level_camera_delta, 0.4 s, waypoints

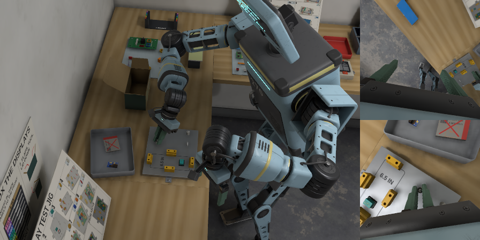R -25 1398 1265, -31 91 -28, -66 0 75, 12. L 144 1125 831, 0 100 0, -53 0 85, 110. Base. Camera 1430, 3 71 70, 100 -5 0

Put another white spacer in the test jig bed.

R500500500500502500488 L500500500500501500500
